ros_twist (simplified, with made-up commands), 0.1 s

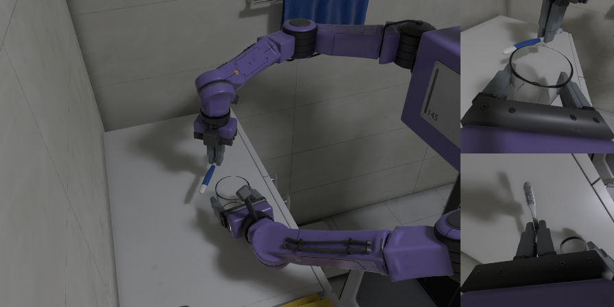R 613 -219 78, 4 -8 -100, -83 55 -8, 9. L 609 -96 52, 12 -96 -25, -99 -13 0, 79. Camera 777 572 746, -19 -75 -63, -96 29 -5

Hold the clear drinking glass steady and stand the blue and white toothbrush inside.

right_twist: {linear: {x: 0.006, y: -0.015, z: 0.133}, angular: {x: -0.71, y: -0.31, z: 0.79}}
right_gripper: {position: 0.000}
left_twist: {linear: {x: 0.000, y: 0.000, z: 0.000}, angular: {x: 0.00, y: 0.00, z: 0.00}}
left_gripper: {position: 0.075}
